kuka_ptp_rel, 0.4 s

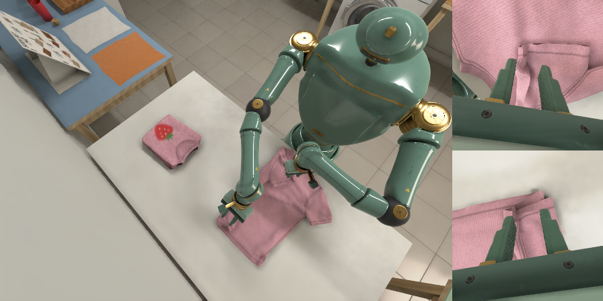R joints 91 -3 -87 38 -142 74 28, 733 -24 57, 50 0 -86, 0 -100 0, 32. L joints 85 23 -85 114 -143 116 101, 410 47 57, 0 -1 -100, 76 -65 1, 30. Torso joints 250. Base. Camera 807 66 948, -28 -31 -91, -70 71 -2

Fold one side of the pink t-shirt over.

R: PTP_REL {A1 0.85, A2 1.50, A3 -0.51, A4 3.57, A5 -0.43, A6 1.73, A7 1.25}
R: GRIP(39.1)
L: PTP_REL {A1 0.77, A2 1.19, A3 0.06, A4 1.17, A5 0.48, A6 -0.11, A7 -1.43}
L: GRIP(36.8)
